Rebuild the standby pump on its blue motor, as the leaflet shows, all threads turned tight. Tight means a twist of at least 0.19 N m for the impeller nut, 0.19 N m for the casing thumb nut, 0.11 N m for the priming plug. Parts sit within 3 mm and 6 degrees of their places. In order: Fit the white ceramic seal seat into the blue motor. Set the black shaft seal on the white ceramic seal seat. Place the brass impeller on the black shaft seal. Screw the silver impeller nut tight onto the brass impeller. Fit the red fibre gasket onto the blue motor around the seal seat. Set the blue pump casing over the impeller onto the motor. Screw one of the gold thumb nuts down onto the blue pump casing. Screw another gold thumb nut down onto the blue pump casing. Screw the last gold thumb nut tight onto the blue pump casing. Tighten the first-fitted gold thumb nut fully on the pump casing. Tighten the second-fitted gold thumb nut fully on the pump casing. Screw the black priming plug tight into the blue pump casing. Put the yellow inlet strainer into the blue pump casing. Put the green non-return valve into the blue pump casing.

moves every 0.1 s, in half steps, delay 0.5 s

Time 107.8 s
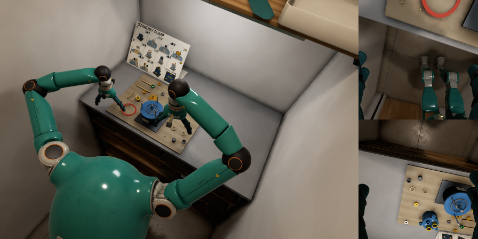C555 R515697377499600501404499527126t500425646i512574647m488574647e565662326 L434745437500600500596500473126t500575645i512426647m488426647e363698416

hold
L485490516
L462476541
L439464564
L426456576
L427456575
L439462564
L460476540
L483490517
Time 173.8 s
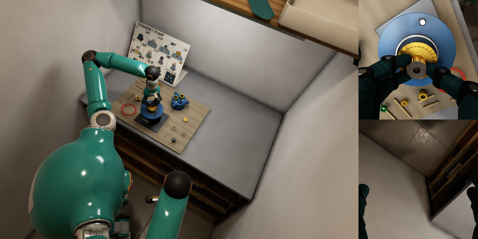C555 R515697295500600501484499599126t500425646i512574647m488574647e490662229 L489748446500600500403500476015t500517646i512483646m488485646e416691462

Lt500493498i500505499m500504499
Lt500499500i500501500m500501500
Lt500502500i500499500m500498500
Lt500503500i500497500m500497500
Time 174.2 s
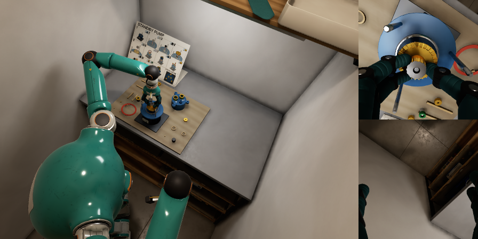C555 R515697295500600501484499599126t500425646i512574647m488574647e490662229 L489748447500600500400500508015t500516646i512483646m488485646e415691462

Lt500503500i500496500m500496500
Lt500506500i500494500m500494500
Li500497500m500496500
Lt500503499m500497500
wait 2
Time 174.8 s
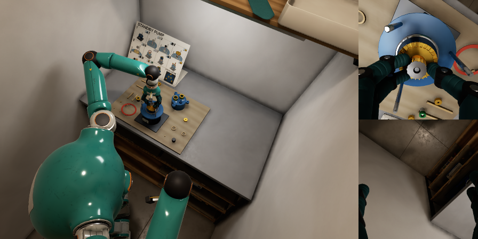C555 R515697295500600501484499599126t500425646i512574647m488574647e490662229 L489748447500600500400500508022t500520646i512480647m488482646e415691462

L500500500500476500500
L501500498500432500500
L501500498500400500500
L500500497500388500500e498498499
L500500497500386500500
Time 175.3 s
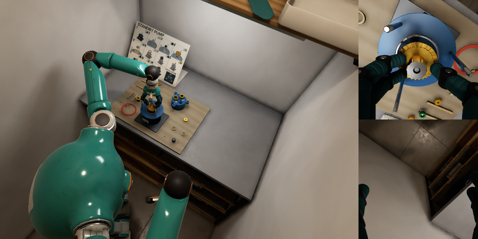C555 R515697295500600501484499599126t500425646i512574647m488574647e490662229 L489748447500600500400500508030t500524645i512477647m488477647e415691462

L501500498500388500500
L503500500499388502500
L503500500500388500500e504498501
L503500500500388500500
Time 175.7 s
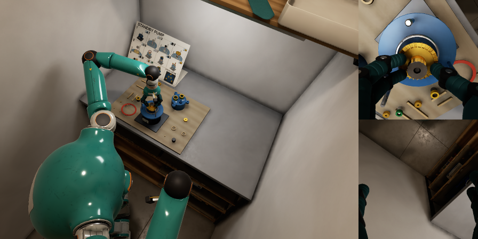C555 R515697295500600501484499599126t500425646i512574647m488574647e490662229 L489748446500600500410500456030t500524645i512477647m488477647e415690462

L502500501500388500500
L502500501499386502500
L502498501500386500500e504498498
L502500501500388500500
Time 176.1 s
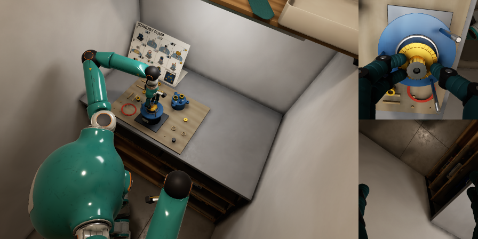C555 R515697295500600501484499599126t500425646i512574647m488574647e490662229 L489748446500600500473500404030t500524645i512477647m488477647e416689461

L502500501500388500500
L502500501500386500500
L502500501499388502500e503498500
L499500502499388502500
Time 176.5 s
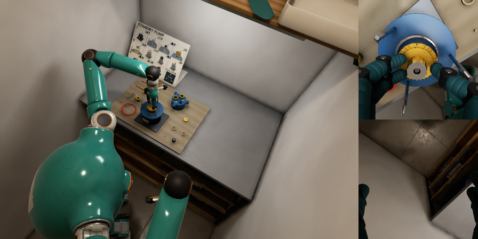C555 R515697295500600501484499599126t500425646i512574647m488574647e490662229 L490748446500600500553500415030t500524645i512477647m488477647e416688461

L499500502500386500500
L499500502502386501500e500494497
L499500502500388500500
L500500503500388500500
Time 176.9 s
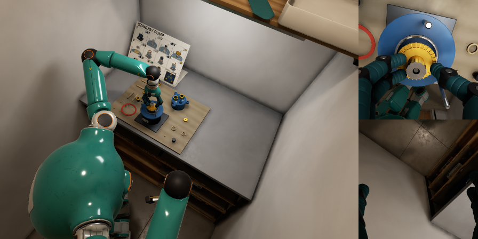C555 R515697295500600501484499599126t500425646i512574647m488574647e490662229 L490748446500600500598500482030t500524645i512477647m488477647e416687460

L499500502500388500500e500494497
L497500500499388502500
L497500500499388502500
L497500500500386500500
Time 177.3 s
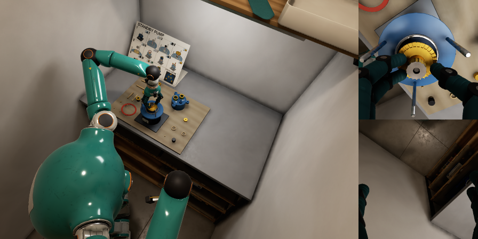C555 R515697295500600501484499599126t500425646i512574647m488574647e490662229 L490748447500600500585500552030t500524645i512477647m488477647e416686460

L498498499500388500500e498494496
L498500499500388500500
L500500500500388500500
L498500499500412500500t500496500i500506500m500505500
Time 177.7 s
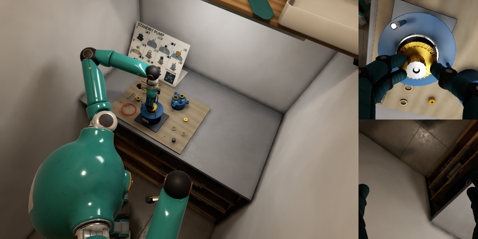C555 R515697295500600501484499599126t500425646i512574647m488574647e490662229 L490748447500600500509500600030t500524645i512477647m488477647e415683459

L498500499500456500500
L500500500500488500500t500496500i500506500m500505500
Lt500496500i500506500m500505500
Lt500496500i500506500m500505500
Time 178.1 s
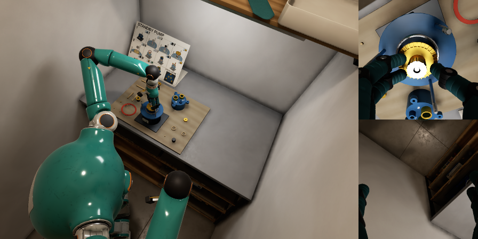C555 R515697295500600501484499599126t500425646i512574647m488574647e490662229 L489748447500600500432500574030t500524645i512477647m488477647e415681457

Lt500496500i500501499m500502500
Lt500496499i500504498m500503499
Lt500492496i500508496m500507497
Lt500488495i500512496m500510496
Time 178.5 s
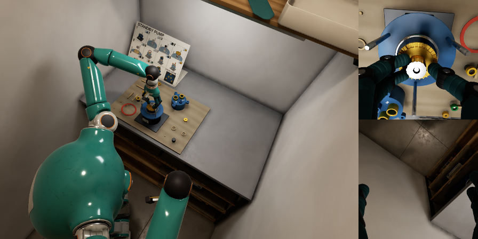C555 R515697295500600501484499599126t500425646i512574647m488574647e490662229 L489748447500600500414500550021t500520645i512482647m488482647e415680457

hold
L500500500500526500500e501510506
L500500500500574500500t500488496m500509497
L502500501500608500500
L502500501500620500500
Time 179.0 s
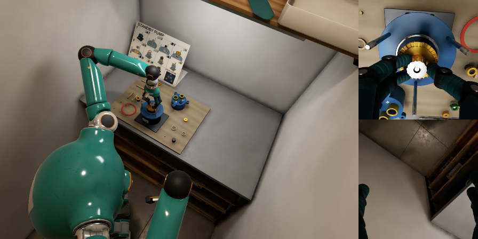C555 R515697295500600501484499599126t500425646i512574647m488574647e490662229 L489748447500600500414500551017t500518645i512484647m488484646e415680457

L502500501500622500500e502514507
L502500501500622500500
L502500501500620500500
L502500501501620498500
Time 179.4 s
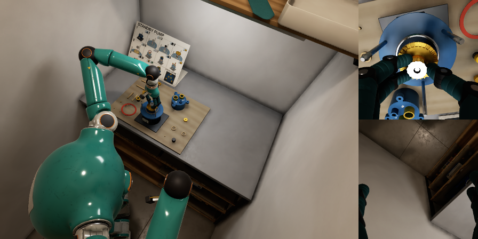C555 R515697295500600501484499599126t500425646i512574647m488574647e490662229 L489748447500600500445500584016t500517645i512485647m488485646e415682458

L503500500501622498500e502512507
L501500498500622500500
L500500500500622500500
L500500500501622498500
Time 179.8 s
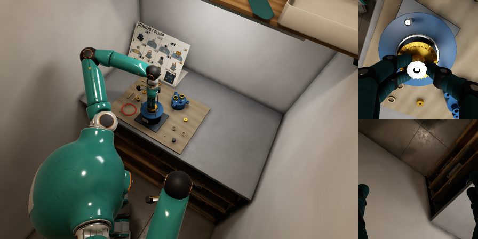C555 R515697295500600501484499599126t500425646i512574647m488574647e490662229 L490748447500600500531500595016t500517645i512484647m488484646e416684459

L501500498501622498500e501510506
L500500500500620500500
L500500500500622500500
L500500500500622500500
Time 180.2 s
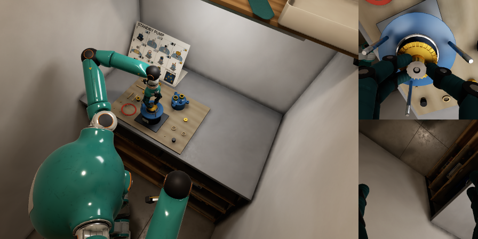C555 R515697295500600501484499599126t500425646i512574647m488574647e490662229 L490748446500600500594500535016t500517645i512484647m488484646e416686460

L500500500498622499500e497510503
L500500500498622499500
L500500500500622497500
L500500500501622498500
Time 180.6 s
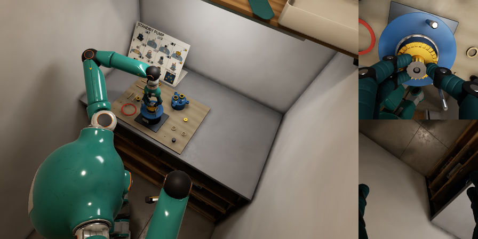C555 R515697295500600501484499599126t500425646i512574647m488574647e490662229 L490748446500600500586500449016t500517645i512484647m488484646e416687461

L500500500500622500500e499510504
L500500500500622500500
L500500500498620499500
L500500500498622499500
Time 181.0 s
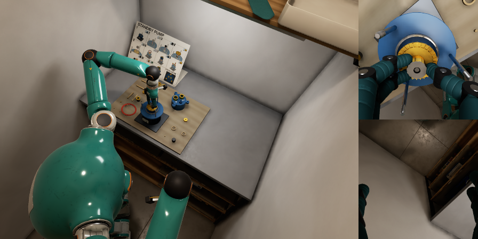C555 R515697295500600501484499599126t500425646i512574647m488574647e490662229 L489748446500600500513500401016t500517645i512485647m488484646e416689461

L500500500500622500500
L500500500501622498500e500510503
L500500500500594500500
L500500500500546500500
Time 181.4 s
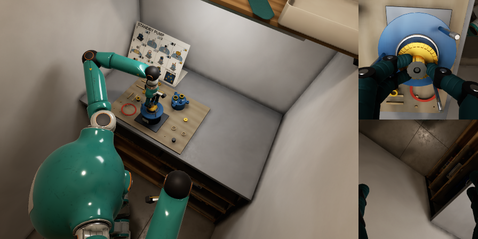C555 R515697296500600501484499599126t500425646i512574647m488574647e490662229 L489748446500600500431500428015t500517645i512485647m488485646e415690462

hold
L500500500500502500500
hold
hold
